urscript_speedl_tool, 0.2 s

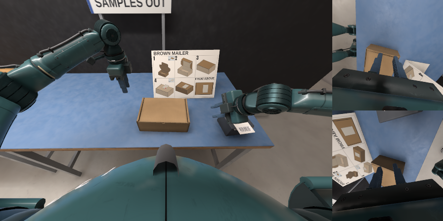R 211 361 313, -28 81 51, 13 56 -82, 30. L -183 307 410, -1 100 0, -1 0 100, 30. Base. Head 0 49. Camera 528, 0 75 66, 100 0 0

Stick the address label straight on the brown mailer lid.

speedl(in_tool([0.176, 0.071, -0.080, 0.76, -0.25, -0.27]), a=5) # right
rq_move(186) # right
speedl(in_tool([0.000, 0.000, 0.000, 0.00, 0.00, 0.00]), a=5) # left
rq_move(186) # left
set_base([0.000, 0.000, 0.00])
set_head([0.00, 0.00])
